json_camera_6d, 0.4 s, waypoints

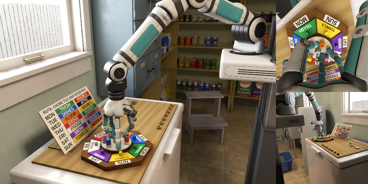R -76 163 945, 2 95 33, -97 -6 23, 29, tips 0 -23 147, 113 -37 129, 13 18 147, -13 18 147, -112 -37 130. Base. Camera 568, -1 -95 -32
{"arm": {"position": [-0.076, 0.163, 0.945], "rotation": [-0.239, 0.320, -0.917, -0.971, -0.062, 0.232], "gripper": 0.029, "thumb": [0.000, -0.023, 0.147], "index": [0.113, -0.037, 0.129], "middle": [0.013, 0.018, 0.147], "ring": [-0.013, 0.018, 0.147], "little": [-0.112, -0.037, 0.130]}, "base": [0.000, 0.000, 0.000]}

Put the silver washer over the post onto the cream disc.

{"arm": {"position": [-0.076, 0.125, 0.948], "rotation": [-0.239, 0.320, -0.917, -0.971, -0.062, 0.232], "gripper": 0.046, "thumb": [0.000, -0.031, 0.147], "index": [0.112, -0.037, 0.129], "middle": [0.018, 0.025, 0.147], "ring": [-0.018, 0.025, 0.147], "little": [-0.113, -0.037, 0.129]}, "base": [0.000, 0.000, 0.000]}
